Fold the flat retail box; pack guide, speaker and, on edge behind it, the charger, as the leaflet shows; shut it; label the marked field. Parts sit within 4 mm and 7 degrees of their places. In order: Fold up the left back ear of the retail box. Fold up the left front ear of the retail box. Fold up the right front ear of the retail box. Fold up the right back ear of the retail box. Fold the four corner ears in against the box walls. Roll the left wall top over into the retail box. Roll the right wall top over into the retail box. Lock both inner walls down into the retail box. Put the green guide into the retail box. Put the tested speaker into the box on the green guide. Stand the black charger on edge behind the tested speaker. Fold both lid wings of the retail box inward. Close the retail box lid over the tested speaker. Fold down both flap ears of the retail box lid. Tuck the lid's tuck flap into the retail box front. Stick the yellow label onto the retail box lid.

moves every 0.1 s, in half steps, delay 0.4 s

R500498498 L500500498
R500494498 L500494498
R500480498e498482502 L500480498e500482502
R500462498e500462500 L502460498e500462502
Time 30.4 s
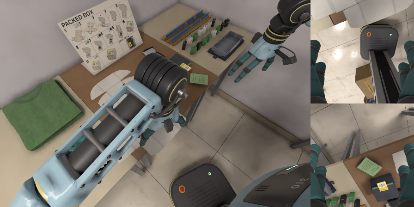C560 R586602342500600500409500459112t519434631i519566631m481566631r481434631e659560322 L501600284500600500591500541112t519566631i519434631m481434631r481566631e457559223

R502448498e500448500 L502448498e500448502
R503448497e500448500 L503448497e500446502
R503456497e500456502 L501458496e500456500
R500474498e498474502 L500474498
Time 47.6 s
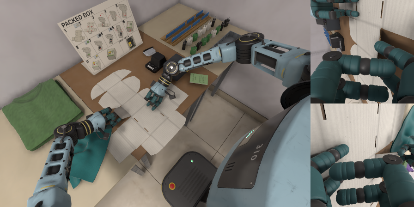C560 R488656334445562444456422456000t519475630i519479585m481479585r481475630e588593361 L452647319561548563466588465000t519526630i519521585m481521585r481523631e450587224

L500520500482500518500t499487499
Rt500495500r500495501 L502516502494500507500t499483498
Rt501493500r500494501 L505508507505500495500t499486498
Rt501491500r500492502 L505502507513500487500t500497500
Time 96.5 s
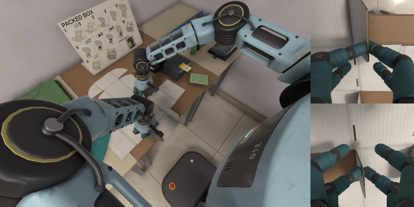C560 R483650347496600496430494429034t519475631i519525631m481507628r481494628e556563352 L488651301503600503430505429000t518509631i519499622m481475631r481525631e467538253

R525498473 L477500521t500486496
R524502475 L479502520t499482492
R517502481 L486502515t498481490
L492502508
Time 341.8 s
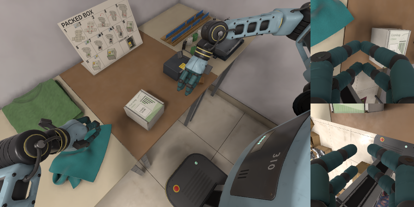C560 R529617332464582455553557563013t518485631i519515631m481515631r481485631e624568360 L444616291516585550549450571000t518504630i519491631m481494631r481507629e458566188

hold
hold
hold
hold
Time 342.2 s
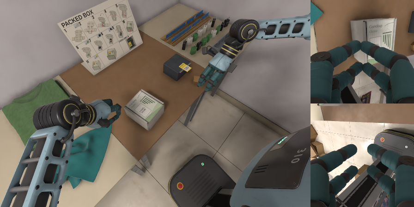C560 R550617335457581460560558555013t518485631i519515631m481515631r481485631e648568350 L460615306521586547559450564000t518504630i519491631m481494631r481508629e458566204

R507498497
hold
hold
hold
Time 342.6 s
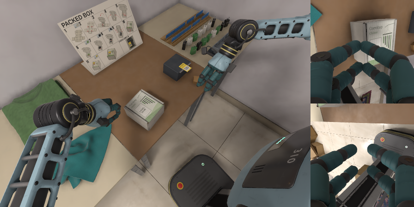C560 R548617335458582460560558555013t518485631i519515631m481515631r481485631e648568350 L458616306522586547558450564000t518504630i519491631m481494631r481508629e458566204

hold
hold
hold
R499498496500500502500
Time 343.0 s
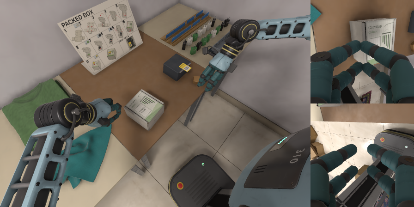C560 R548617335458582460560558555013t518485631i519515631m481515631r481485631e648568350 L458615306522586547558450564000t518504630i519491631m481494631r481508629e458566204

R487492487493500511500
R467480474486500524500
R447462461476504542500
R428442457469510557500
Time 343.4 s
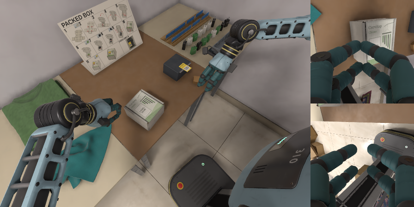C560 R548617335458581460560558555013t518485631i519515631m481515631r481485631e648568350 L458615306522586547558450564000t518504630i519491631m481494631r481508629e458566204

R415422467464520570500
R412406488462536578500
R419400525462554580500
R434408567461572571500
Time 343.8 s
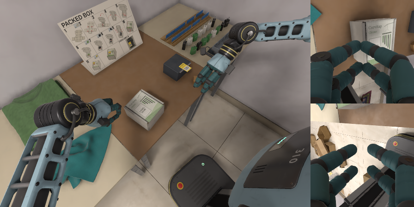C560 R539611329442566452547575546013t518485631i519515631m481515631r481485631e648571350 L458615306522586547558450564000t518504630i519491631m481494631r481508629e458566204

R457436611464590558500
R486476642467602538500e521542480
R520522656470608514500e521540478
R552568653474606488500e521536478
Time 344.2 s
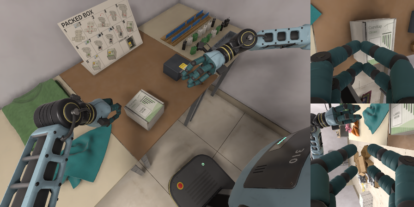C560 R525595330413527459519596522013t518485631i519515631m481515631r481485631e649576349 L458615306522586547558450564000t518504630i519491631m481494631r481508629e458566204

R577606632474598468500e521534478
R594624601476584454500e519528480
R602626568477568448500e517524481
R598614540479552448500e512520484 Lm500504498
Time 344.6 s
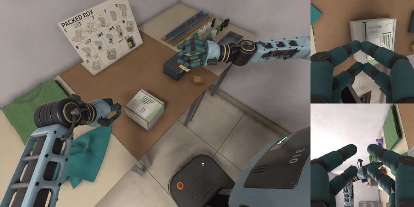C560 R524593359402506521505600494013t518485631i519515631m481515631r481485631e654584344 L458615306522586547558450564000t518504630i519491631m481494631r481508629e458566204

R582592518481538455500e508514490
R558562507487524468500e503508495
R533532501492514482500e498508498
R515512499e498506500
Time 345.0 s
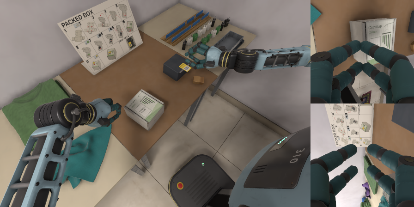C560 R541615375426537556526593473013t518485631i519515631m481515631r481485631e658588341 L458615306522586547558450564000t518504630i519491631m481494631r481508629e458566204

hold
hold
hold
R506520508510500510500
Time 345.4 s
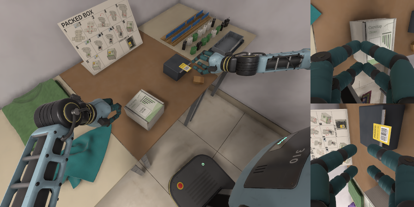C560 R548624376439550561535587464013t518485631i519515631m481515631r481485631e659589340 L458615306522586547558450564000t518504630i519491631m481495631r481508629e458566204

R511542517520500519500
R516558520527498527500
R516562518528496529500
R516564518530496529500
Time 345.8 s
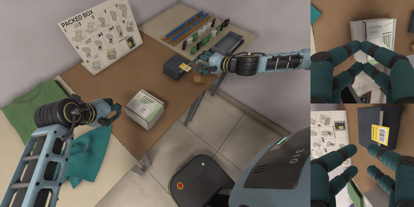C560 R549624376438548562534588465013t518485631i519515631m481515631r481485631e659589340 L458615306522586547558450564000t518504630i519491631m481495631r481508629e458566204

R514564518530496529500
R508560520529498527500
R499556522525498526500
R486542524520498521500
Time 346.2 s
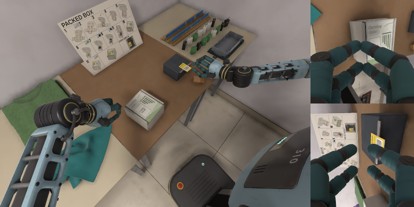C560 R551634381431527568519596481013t518485631i519515631m481515631r481485631e661596335 L458615306522586547558450564000t518504630i519491631m481495631r481508629e458566204

R478528524515498514500
R477512521
R479502520503500503500
R487498511
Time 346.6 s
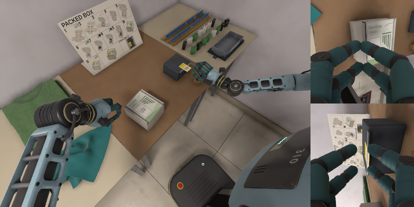C560 R551644385428505569503600497013t518485631i519515631m481515631r481485631e657608329 L458615306521586547558450564000t518504630i519491631m481495631r481508629e458566204

hold
hold
hold
hold
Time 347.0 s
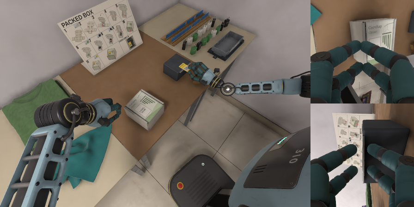C560 R547645389427500569500600500013t518485631i519515631m481515631r481485631e652612329 L458615306522586547558450564000t518504630i519491631m481495631r481508629e458566204

Rt500504500i500496500m500495500r500504500
hold
Rt500504500i500496500m500495500r500504500
Rt500504500i500496500m500494499r500504500
Rt500504500i500496500m500495499r500504500
Rt500504500i500496500m500495500r500504500
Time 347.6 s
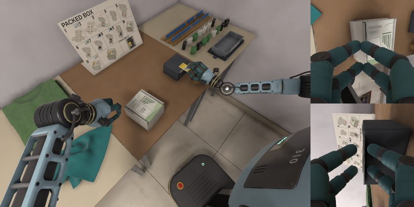C560 R547645389427500569500600500010t518487631i519513631m481513631r481487631e652612329 L458615306522586547558450564000t518504630i519491631m481495631r481508629e458566204

Rt500504500i500496500r500504500
Rt501500500i500499500m500501500r500501500
R500498500t500504497i500492496m500493496r500508496
Rt500511494i500482490m500482490r500518490
